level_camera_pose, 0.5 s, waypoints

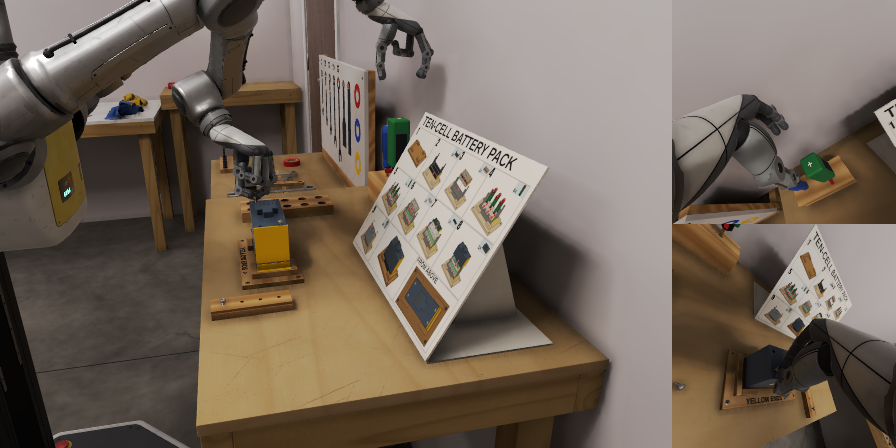R -170 334 1011, 2 96 -28, 95 -11 -30, 0, tips 18 43 123, 19 59 124, 7 47 75, -11 44 66. L 140 122 1202, 1 100 3, -98 1 -21, 69, tips 12 -8 134, 26 -93 135, 7 -94 135, -11 -44 71. Base. Camera 448, -1 36 93, 100 2 0
R458583503502596472595489470000t500500500i500500500m500500500r500500500 L535530550501600503402501479069t500500500i500500500m500500500r500500500 B500500500

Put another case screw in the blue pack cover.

R458584503502596472595489470002t499494500i499506500m500500501 L535530550501600503402501479070t500501500
